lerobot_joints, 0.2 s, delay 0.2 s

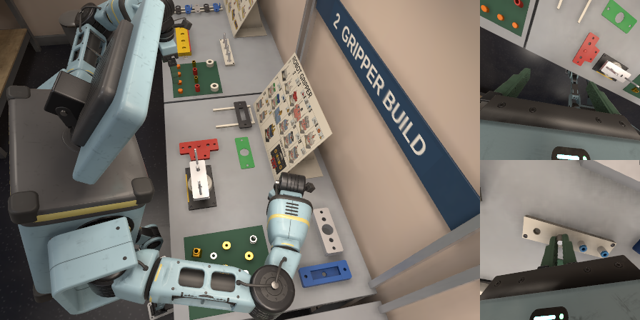R joints 101 36 -91 90 -99 83 -141, 533 -191 31, 0 0 -100, 28 -96 0, 11. L joints 138 72 -84 122 -65 111 -125, 348 343 308, 0 0 -100, 0 -100 0, 110. Torso joints 450. Base. Camera 204 -510 971, 26 51 -82, 91 -41 3
{"right_j1.pos": 101.0, "right_j2.pos": 35.7, "right_j3.pos": -90.9, "right_j4.pos": 89.9, "right_j5.pos": -98.7, "right_j6.pos": 83.1, "right_j7.pos": -141.3, "right_grip.pos": 10, "left_j1.pos": 137.6, "left_j2.pos": 72.1, "left_j3.pos": -84.0, "left_j4.pos": 122.2, "left_j5.pos": -65.4, "left_j6.pos": 111.1, "left_j7.pos": -124.7, "left_grip.pos": 100, "t1.pos": 449.9, "forward.pos": 0.0, "left.pos": 0.0, "turn_left.pos": 0.0}

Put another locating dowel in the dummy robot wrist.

{"right_j1.pos": 102.6, "right_j2.pos": 35.9, "right_j3.pos": -90.1, "right_j4.pos": 90.6, "right_j5.pos": -97.5, "right_j6.pos": 84.9, "right_j7.pos": -141.0, "right_grip.pos": 0, "left_j1.pos": 137.6, "left_j2.pos": 72.1, "left_j3.pos": -84.0, "left_j4.pos": 122.3, "left_j5.pos": -65.4, "left_j6.pos": 111.1, "left_j7.pos": -124.7, "left_grip.pos": 100, "t1.pos": 449.9, "forward.pos": -0.2, "left.pos": -0.1, "turn_left.pos": 0.0}
